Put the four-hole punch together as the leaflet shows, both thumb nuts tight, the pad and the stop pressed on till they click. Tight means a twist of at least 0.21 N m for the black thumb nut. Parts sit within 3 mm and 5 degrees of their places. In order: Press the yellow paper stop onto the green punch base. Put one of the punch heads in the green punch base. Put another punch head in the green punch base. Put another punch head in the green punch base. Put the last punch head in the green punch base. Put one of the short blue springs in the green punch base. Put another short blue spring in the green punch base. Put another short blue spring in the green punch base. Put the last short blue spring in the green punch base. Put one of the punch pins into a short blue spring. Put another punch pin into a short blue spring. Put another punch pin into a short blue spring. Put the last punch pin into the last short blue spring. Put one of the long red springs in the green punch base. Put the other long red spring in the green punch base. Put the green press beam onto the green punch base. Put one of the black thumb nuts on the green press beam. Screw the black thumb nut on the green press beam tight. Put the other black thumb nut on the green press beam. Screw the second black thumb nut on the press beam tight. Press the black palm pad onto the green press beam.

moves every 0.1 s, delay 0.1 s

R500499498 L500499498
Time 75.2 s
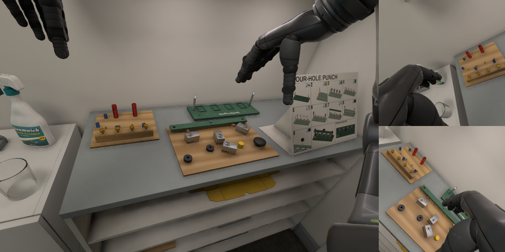C534 R541530333500600500447500585096t515488623i521606624m504606625r487607622l472604602e603541312 L451515323500600500553500415096t515512623i521394624m504394625r487393622l472396602e422515256 E467527

Lm500502500
Li498500500m500519499r500511501l500502501
Li496500500m500544485r500542494l502524507
Li495500500m501555462r502563467l506554496
Lm502541456r503551448l507561468
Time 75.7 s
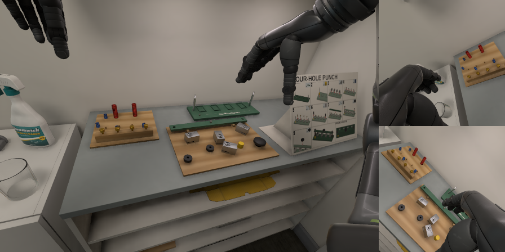C534 R541530333500600500447500585096t515488623i521606624m504606625r487607622l472604602e603541312 L451515323500600500553500415080t515512623i517394624m504439609r488437614l474423609e422515256 E467527

Li498500500m502518469l505539455
Lm501504487l501511465
Lm500501494l500499484
Lm500500495r500500495l500499494
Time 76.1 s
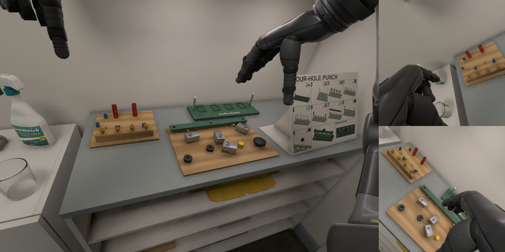C534 R541530333500600500447500585096t515488623i521606624m504606625r487607622l472604602e603541312 L451515323500600500553500415072t515512623i516395624m506456578r490460571l478461563e422515256 E467527

R499499499 L499500499l501500497
Re504499497 Le499499500
R499500499e507496494 L499500499e497497499
Re510493490 Le496495498
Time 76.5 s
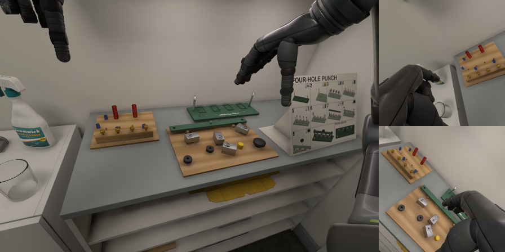C534 R540533335500600500447500585096t515488623i521606624m504606625r487607622l472604602e604543312 L450518325500600500553500415072t515512623i516395624m506456574r490460567l479461560e420517257 E467527

Re512492489 Le496495498
Re512490488 Le496494498
Re513489487 Le496493497
Re512489487 Le496493497
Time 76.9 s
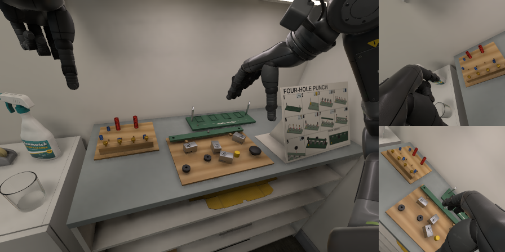C532 R537541339500600500447500585096t515488623i521606624m504606625r487607622l472604602e605547313 L448526328500600500553500415072t515512623i516395624m506456574r490460566l479461560e416523260 E467527

R500499498e511490489 L499500498e497493497
R500498498e509490490 L500498498e498493498
Re507492492 Le498494498
R499498498 L500498498
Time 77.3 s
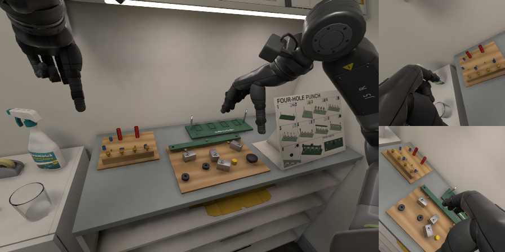C530 R534550343500600500447500585096t515488623i521606624m504606625r487607622l472604602e607551312 L445534332500600500553500415072t515512623i516395624m506456574r490460566l479461560e412528263 E467527

hold
R500498499
hold
hold
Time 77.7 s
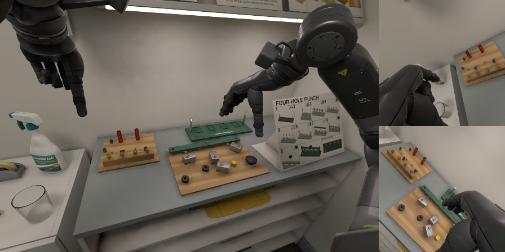C530 R534550343500600500447500585096t515488623i521606624m504606625r487607622l472604602e607551312 L445535332500600500553500415072t515512623i516395624m506456574r490460566l479461560e412528262 E467527

hold
B501498497
B504493490
R500499500 B507486480
B510479470
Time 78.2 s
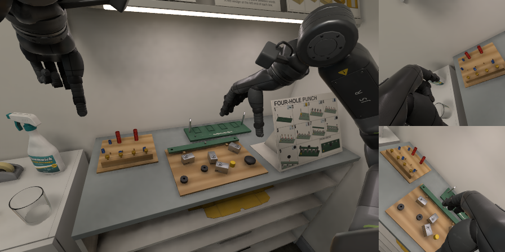C530 R534550343500600500447500585096t515488623i521606624m504606625r487607622l472604602e609551313 L445535332500600500553500415072t515512623i515395624m506456574r490460566l479461560e414528266 E467527

B514473461
B517467452
B518462445
B520458439
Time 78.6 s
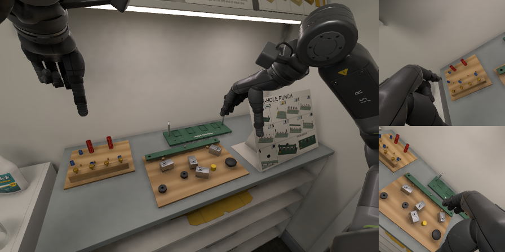C530 R535550343500600500447500585096t515488623i521606624m504606625r487607622l472604602e611551312 L445535332500600500553500415072t515512623i515395624m506456574r490460566l479461560e415528267 E467527

B522454433
B523449427
B524446424
B525444421
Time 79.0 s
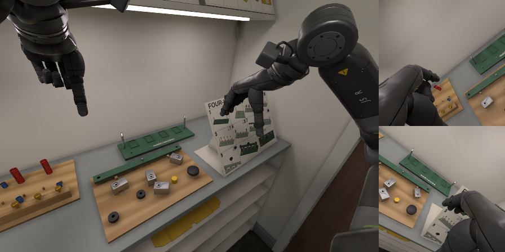C530 R535550343500600500447500585096t515488623i521606624m504606625r487607622l472604602e608551312 L445535332500600500553500415072t515512623i515395624m506456574r490460566l479461560e413528263 E467527

B525444420
B525445420
B525445420
B524446423
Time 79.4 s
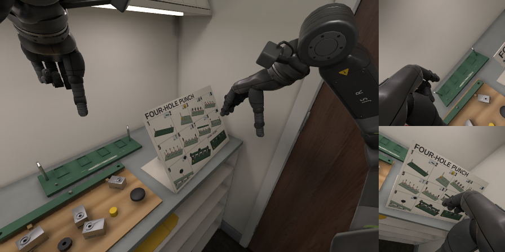C530 R534550343500600500447500585096t515488623i521606624m504606625r487607622l472604602e612551311 L445535332500600500553500415072t515512623i515395624m506456574r490460566l479461560e415528268 E467527

B523449427
B523451430
B521456437
B519461443
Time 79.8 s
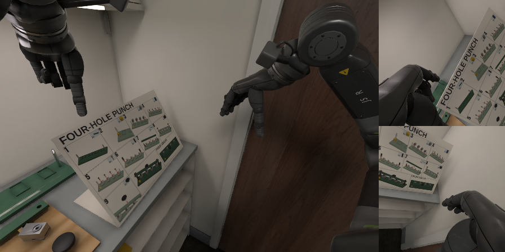C531 R534550343500600500447500585096t515488623i521606624m504606625r487607622l472604602e610551311 L445535332500600499553500415072t515512623i515395624m506456574r490460566l479461560e413528266 E467527

B517465449
B514471458
B511477467
B508484476
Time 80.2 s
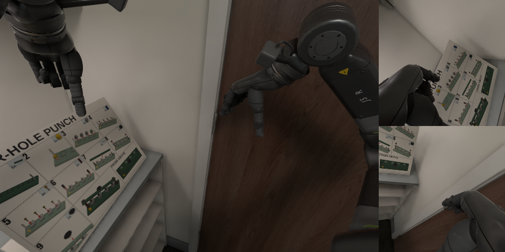C531 R534550342500600500447500585096t515488623i521606624m504606625r487607622l472604602e606550311 L445535332500600499553500415072t515512623i515395624m506456574r490460566l479461560e411528262 E467527

B505491486
hold
hold
L499499498
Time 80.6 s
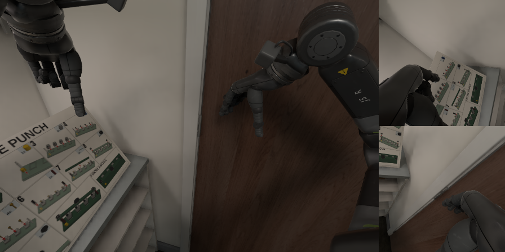C531 R534550343500600500447500585096t515488623i521606624m504606625r487607622l472604602e606550312 L444535332500600500553500415072t515512623i515395624m506456574r490460566l479461560e411528262 E467527

hold
hold
E502500
L499499498 E515502
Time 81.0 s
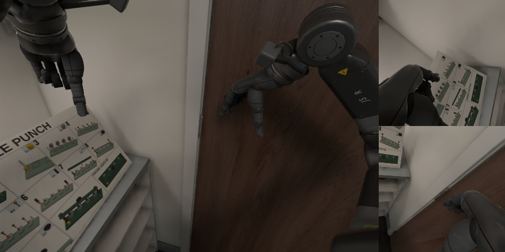C530 R534550343500600500447500585096t515488623i521606624m504606625r487607622l472604602e607551312 L445535332500600500553500415072t515512623i515395624m506456574r490460566l479461560e412528263 E467527

E539505
R498498497 E569509
E599513
E625516
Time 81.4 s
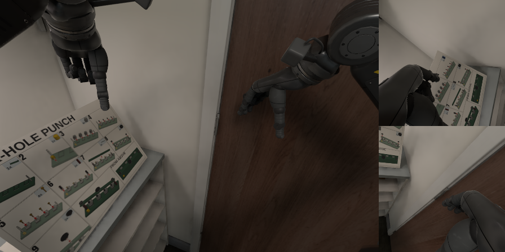C532 R555549335500600500464500593096t515488623i521606624m504606625r487607622l472604602e621550291 L465534341500600500536500407072t515512623i515395624m506456574r490460566l479461560e419527279 E478528

E645519
E658521
E664521
E660521
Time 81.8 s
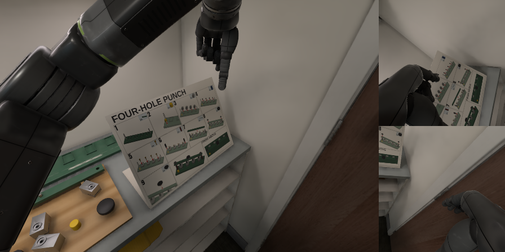C536 R601548292500600500516500599096t515488623i521606624m504606625r487607622l472604602e635548220 L527533343500600500484500401072t515512623i515395624m506456574r490460566l479461560e456526313 E509532

E648519
E629517
E604513
E575510
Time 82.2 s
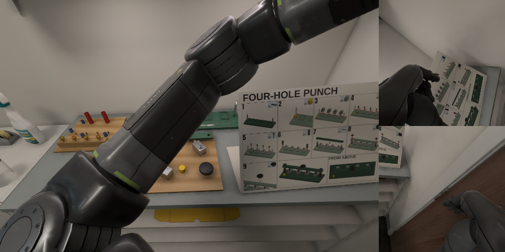C540 R618546209500600500578500563096t515488623i521606624m504606625r487607622l472604602e596547133 L596531296500600500422500437072t515512623i515395624m506456574r490460566l479461560e523525321 E551538

hold
hold
hold
hold
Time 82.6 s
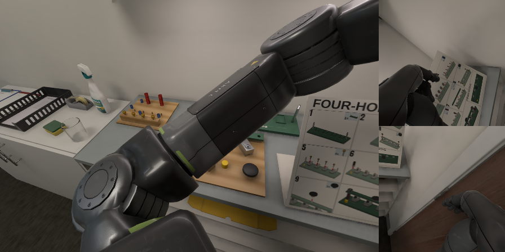C541 R611546186500600500589500546096t515488623i521606624m504606625r487607622l472604602e575547116 L608531276500600500411500453072t515512623i515395624m506456574r490460566l479461560e541524315 E562539

hold
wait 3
L498498503
L497498507501501500500
L495497512502502500500
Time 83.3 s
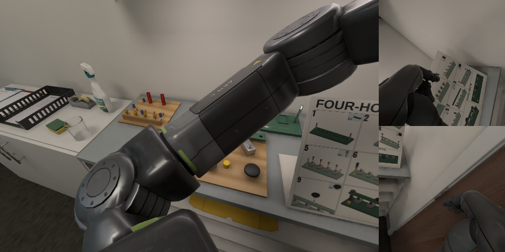C541 R611546186500600500589500546096t515488623i521606624m504606625r487607622l472604602e574547116 L607531277500600501411500454072t515512623i515395624m506456574r490460566l479461560e541524316 E562539

L492496517503504500500e490495513
L490495523504505500500e487494517
L487494528505506500500e483494521
L484494532506506501500e480494523
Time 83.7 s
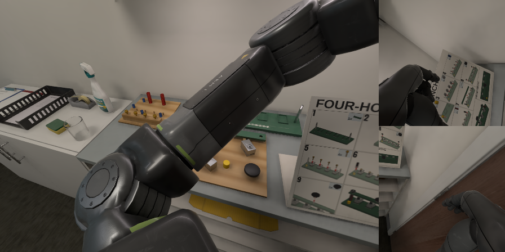C541 R611546186500600500589500546096t515488623i521606624m504606625r487607622l472604602e574547116 L604529287500600507408502461072t515512623i515395624m506456574r490460566l479461560e535522323 E562539

R499499500 L481495536507507502500e475494526
L478496540507508502500e471494528
L473497542508509503500e466496530
L469499544508510504500e461496530
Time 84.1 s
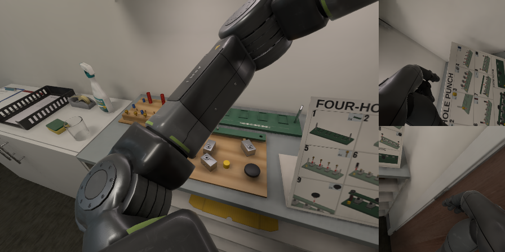C541 R611546186500600500589500546096t515488623i521606624m504606625r487607622l472604602e574547116 L595528304498598518404503472072t515512623i515394624m506456574r490460566l479461560e522520336 E562539

L466502544507510505500e458498529
L462505544506511505500e453501529
L459508543506511505500e448504528
L456512541505511506500e449507524
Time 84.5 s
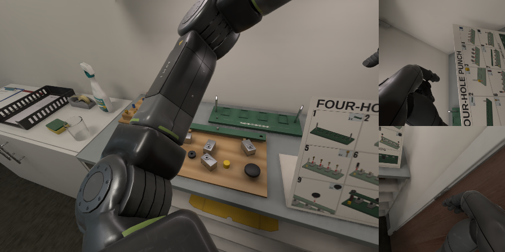C541 R611546186500600500589500546096t515488623i521606624m504606625r487607622l472604602e574547116 L579530323495596529401498488072t515512623i515394624m506456574r490460566l479461560e502520348 E562539

L454515537504512506500e447511521
L453518532503513505500e445515518
L453521527502513505500e446518514
L454524522500513505500e446520510
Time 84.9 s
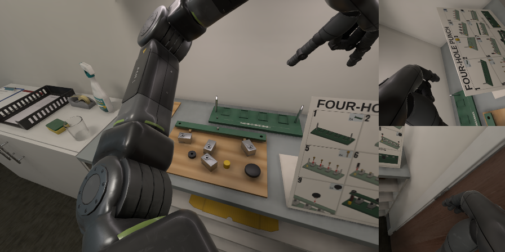C541 R611546186500600500589500546096t515488623i521606624m504606625r487607622l472604602e575547115 L562537336494594535400492505072t515512623i515394624m506456574r490460566l479461560e485525355 E562539

L456525517499513504500e449523506
L458526511498513502500e450525502
L461527506497513501500e453528499
L466526500496513500500e459527496
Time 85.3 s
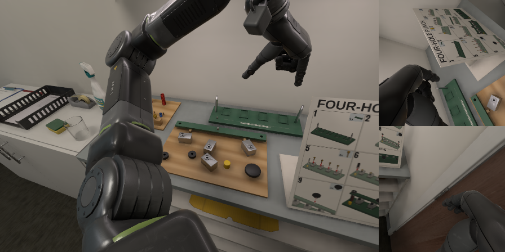C541 R611546186500600500589500546096t515488623i521606624m504606625r487607622l472604602e575547115 L543549343497594534404488525072t515512623i515394624m506456574r490460566l479461560e462535358 E562539

L469525497496513500500e463527494
L474522494496512499500
L477521491496511498500
L481519490496509497500
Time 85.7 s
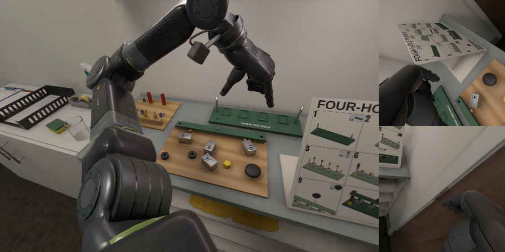C541 R611546186500600500589500546096t515488623i521606624m504606625r487607622l472604602e575547115 L530561340506596528411492545072t515512623i515394624m506456574r490460566l479461560e442550355 E562539

L485516490496508497500
L488513491497507497500
L492509492497506498500
L494507494498505498500e493512495
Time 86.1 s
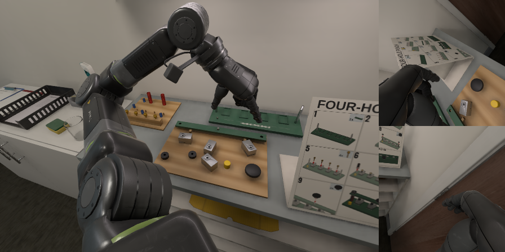C541 R612546186500600500589500546096t515488623i521606624m504606625r487607622l472604602e575547115 L524567336513596523416498555072t515512623i515394624m506456574r490460566l479461560e434558351 E562539

L497504496499503499500e497510497
L499502498
hold
hold
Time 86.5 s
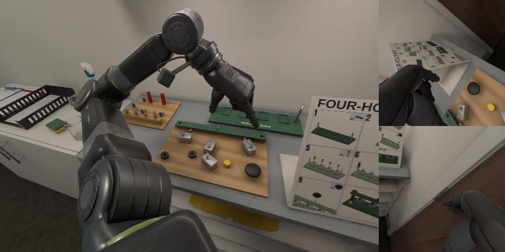C541 R611545186500600500589500546096t515488623i521606624m504606625r487607622l472604602e575547116 L523568334515596522418500557072t515512623i515394624m506456574r490460566l479461560e433560350 E562539

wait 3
L501499501
L502499501
hold
hold
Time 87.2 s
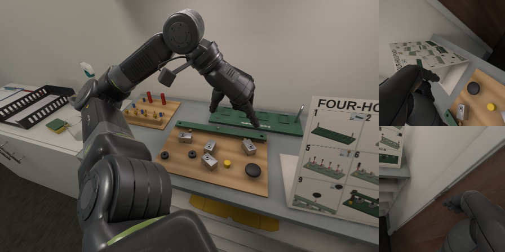C541 R611545186500600500589500546096t515488623i521606624m504606625r487607622l472604602e575547116 L523567334514597522418500557072t515512623i515394624m506456574r490460566l479461560e433560351 E562539

hold
L500510500498500500500t500495501i500505501
L501522501497500501500t500489501i500510501
L502533501495500503500t500488501i500511501
L502541501493500505500t500487500i500513500
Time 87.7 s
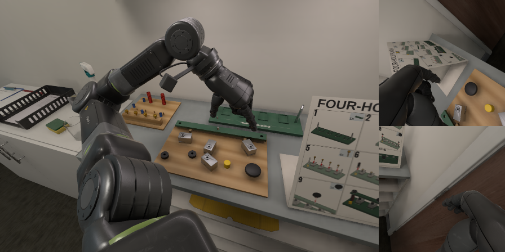C541 R611545186500600500589500546096t515488623i521606624m504606625r487607622l472604602e575547116 L523572334514597519418500557064t515507624i516400625m506456574r490460566l479461560e432561349 E562539

L502546502492500506500t500488500i500513500
L502547502492500506500t500487500i500513500e495505496
L502547502492500506500t500486500i500513500e499504499
L501544501492500505500t500488500i500511500
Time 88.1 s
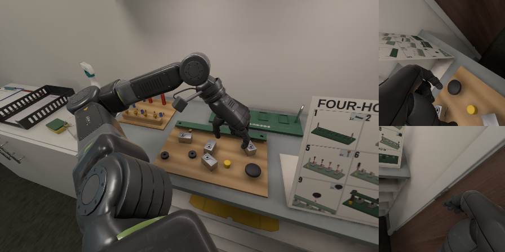C541 R611546186500600500589500546096t515488623i521606624m504606625r487607622l472604602e575547116 L523592335505600508418499557040t515491624i516417625m506456574r490460566l479461560e429564347 E562539

L501537501495500503500t500492500i500505500
L501526500498500501500t500499500i500503500
L500513500t500498500
L500504500t500495499i500507499r500499499l500500499
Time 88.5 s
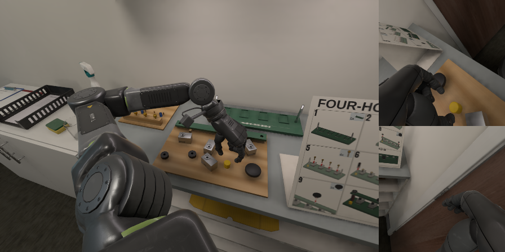C541 R611545186500600500589500546096t515488623i521606624m504606625r487607622l472604602e575547115 L523608334500600500418500557024t515480624i516426625m506456574r490460566l479461560e429563347 E562539

Lt500499500i499501500r500499500
Lt500494499i500506499r500500499
Lt500501501i500498501r499500500
L501505501t500501500
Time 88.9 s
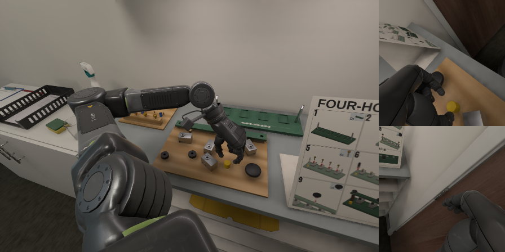C541 R611545186500600500589500546096t515488623i521606624m504606625r487607622l472604602e575547116 L523609334500600500418500557017t515476624i515431625m506456574r490460566l479461559e429563347 E562539

L501512501
L501514501
L501511500t500497500i500504500r501500500
L500508500t500491500i500509499
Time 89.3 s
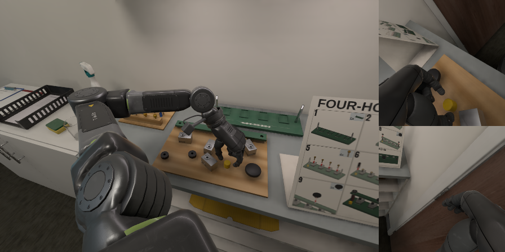C541 R611545186500600500589500546096t515488623i521606624m504606625r487607622l472604602e575547116 L524615335500600500418500557020t515478624i516429626m506456574r490460566l479461559e429562348 E562539

L500504500t500489500i500512499
Lt500498500i500504499
L501500500t500495498i500507498m500500498r500500498l500500499
Lt501490497i502511497m500500497r500500497l500500497
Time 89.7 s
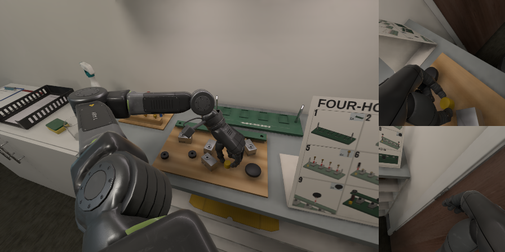C541 R611545186500600500589500546096t515488623i521606624m504606625r487607622l472604602e575547116 L523616335500600500418500557009t515471624i516437625m506456574r491460565l479461559e429562348 E562539

Lt501487496i501512496m500500497l501500497
Li502511497m500500497r500500497
Lt501487497m500500497r500500497l501499498
L501498500i502511497m500500497l500499498
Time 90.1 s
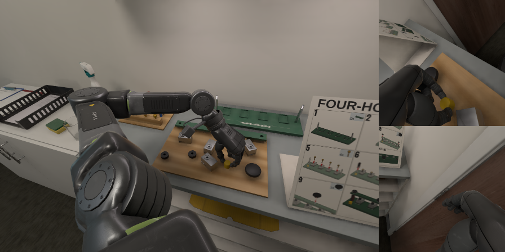C541 R611545186500600500589500546096t515488623i521606624m504606625r487607622l472604602e575547116 L523616335500600500418500557007t515470624i516439625m506456570r491460562l479461556e429562348 E562539

L500493501m500500497r499500497l500500498
L500486503m500500497l500500498
L501479513m500500497r500499497l500499498
L501476525
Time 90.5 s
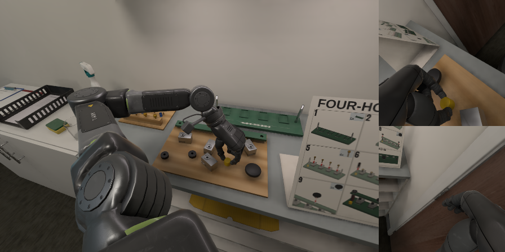C541 R611545186500600500589500546096t515488623i521606624m504606625r487607622l472604602e575547116 L523610337500600500418500557007t515469624i516438625m506456566r490460559l479460553e429562348 E562539

L501482538i501513496m500500497r500499498l500499498
L501490547
L500496551
L500498552i502512496m500499499r500499499l500499499
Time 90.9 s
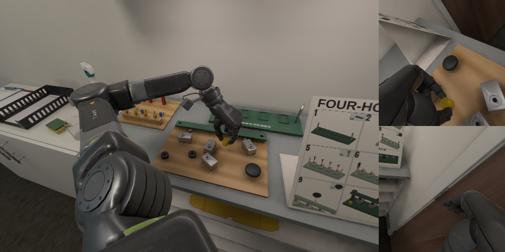C541 R611545186500600500589500546096t515488623i521606624m504606625r487607622l472604602e575547116 L524605356500600500418500557007t515469624i515439625m507456563r490459557l478459551e433560350 E562539

L500498551
L501498550
L501498551r499498500
L501498549e526485511
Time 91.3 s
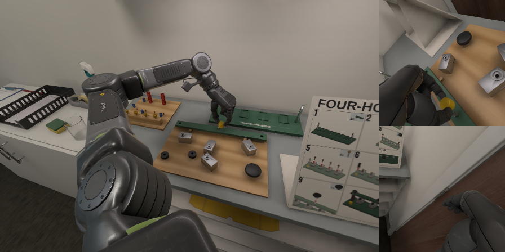C541 R611545186500600500589500546096t515488623i521606624m504606625r487607622l472604602e575547115 L524604378500600499418500557007t515469624i515439625m507455562r490458556l478458551e441555354 E562539

L500499548e529484512
L500502543
L500510528
L500514513
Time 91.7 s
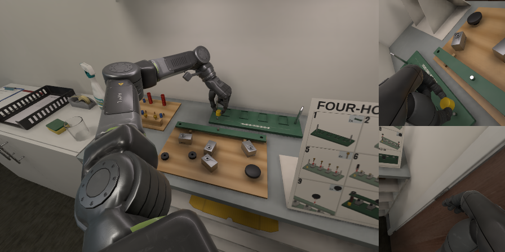C541 R612547186500600500589500546096t515488623i521606624m504606625r487607622l472604602e575547115 L524607396500600499418500557007t515469624i515439625m507455562r490457556l478458551e454551359 E562539

L500509504
hold
L500499499501500500500
hold
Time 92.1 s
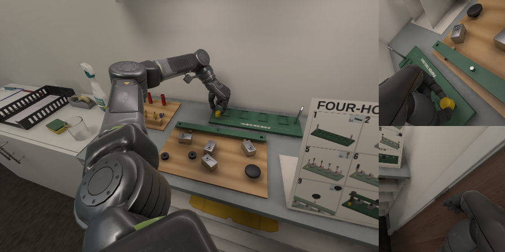C541 R612546186500600500589500546096t515488623i521606624m504606625r487607622l472604602e575547115 L524610397500600500418500557007t515469624i515439625m507455562r490457556l478458551e455551359 E562539

hold
L500501500499500500500
L500503499498500501500
L500505499
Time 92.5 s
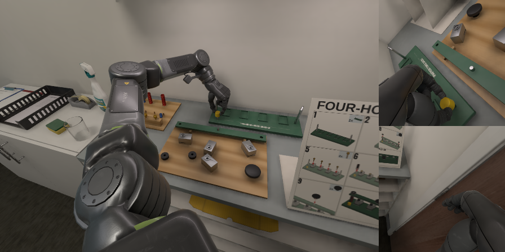C541 R612546186500600500589500546096t515488623i521606624m504606625r487607622l472604602e575547115 L524611397499600499418500557007t515469624i515439625m507455562r490457556l478458551e455552359 E562539

L500504499
L500503500
L500503500
L500504499
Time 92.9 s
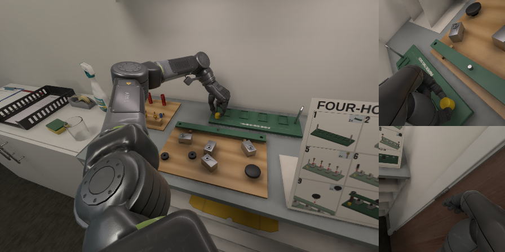C541 R612546186500600500589500546096t515488623i521606624m504606625r487607622l472604602e575547115 L524613397499600498418500557007t515469624i515439625m507455562r490457556l478458551e456552359 E562539

L500504499
L500503500
L501502500
L501503499
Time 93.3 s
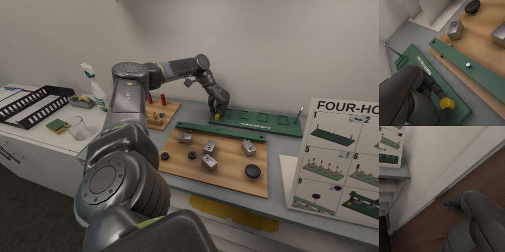C541 R612546186500600500589500546096t515488623i521606624m504606625r487607622l472604602e575547115 L524614397499600498418500557007t515469624i515439625m507455562r490457556l478458551e456552359 E562539

L500503499
hold
L500502500
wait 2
L500499500
L500497500
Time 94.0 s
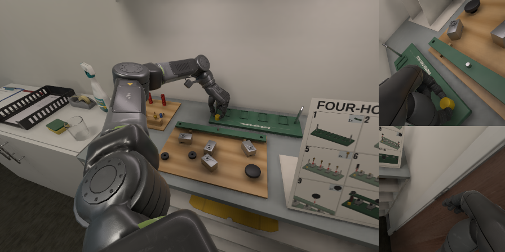C541 R612546186500600500589500546096t515488623i521606624m504606625r487607622l472604602e575547115 L524615397499600499418500557007t515469624i515439625m507455562r490457556l478458551e456553360 E562539

L500497500
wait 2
Lt500491497i501509497
L500499499t500497499i500503499
Lt500501500i500499500
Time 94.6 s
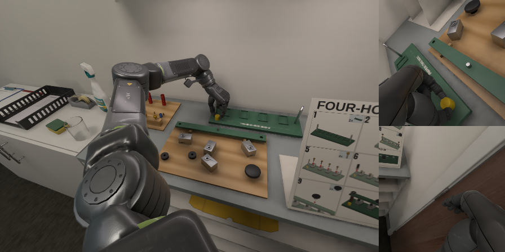C541 R612546186500600500589500546096t515488623i521606624m504606625r487607622l472604602e575547115 L524615397499600498418500557009t515470624i515437625m507455562r490457556l478458551e456553359 E562539

Lt500501500i500499500
Lt500502500i500498500
Lt500502500i500498500
L501498500t500505500i500495500m500500502r500501501l500501501
L501497500t500502500i500497500r500500503l501503503
L500492499t500507500i500492500m500502507r500501504l500501504
